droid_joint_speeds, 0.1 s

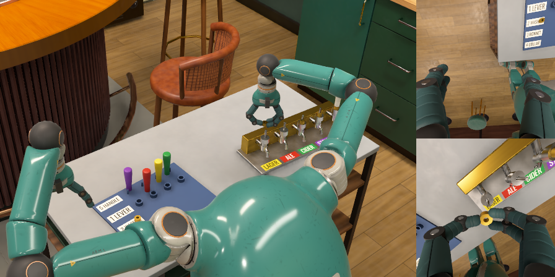R joints 107 86 -76 99 -79 93 -22, 497 -345 162, -3 -5 -100, -49 -87 5, 11, tips 0 -16 129, 12 13 131, -12 11 131. L joints 133 124 -75 123 -58 115 -56, 276 421 307, -1 -1 -100, 0 -100 1, 126, tips 0 75 145, 12 -74 147, -12 -74 147. Torso joints 415. Base. Camera -745 634 1335, 67 -41 -62, -50 -87 4

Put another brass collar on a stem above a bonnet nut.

[-0.05, 0.01, -0.02, -0.04, -0.03, -0.05, -0.06, 1.00, 0.000, 0.000, 0.000, 0.000, 0.000, 0.000, 0.000, 0.000, 0.000, 0.00, 0.00, 0.00, 0.00, 0.00, 0.00, 0.00, 0.00, 0.000, 0.000, 0.000, 0.000, 0.000, 0.000, 0.000, 0.000, 0.000, 0.000, 0.000, 0.000, 0.00]
